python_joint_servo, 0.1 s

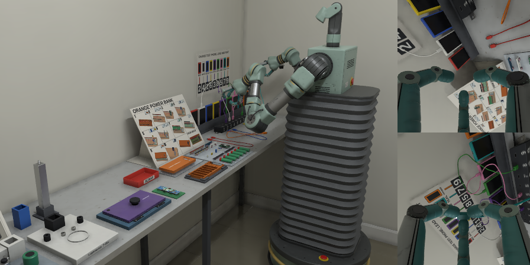R joints 32 37 0 132 70 -117 -62, 558 -340 338, 88 0 -47, -26 82 -50, 15, tips 0 -16 132, 14 7 132, -14 8 132. L joints 37 14 -31 132 75 -157 104, 528 138 239, 73 0 -68, -68 0 -73, 36, tips 0 26 133, 23 -13 133, -23 -13 133. Torso joints 385. Base. Camera -464 1968 679, 52 -80 -29, -84 -54 0
right.servo_j([0.567, 0.641, -0.001, 2.298, 1.228, -2.041, -1.079])
right.gripper.move(0.015)
right.move_thumb(0.000, -0.016, 0.132)
right.move_index(0.014, 0.007, 0.132)
right.move_middle(-0.014, 0.008, 0.132)
left.servo_j([0.647, 0.249, -0.539, 2.312, 1.314, -2.737, 1.818])
left.gripper.move(0.036)
left.move_thumb(0.000, 0.026, 0.133)
left.move_index(0.023, -0.013, 0.133)
left.move_middle(-0.023, -0.013, 0.133)
torso.move(0.385)
base.move(0.000, 0.000, 0.000)

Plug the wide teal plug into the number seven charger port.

right.servo_j([0.574, 0.583, -0.039, 2.396, 0.920, -1.804, -1.405])
right.gripper.move(0.001)
right.move_thumb(0.000, -0.006, 0.126)
right.move_index(0.001, 0.001, 0.122)
right.move_middle(-0.002, 0.001, 0.124)
left.servo_j([0.643, 0.226, -0.551, 2.313, 1.319, -2.771, 1.845])
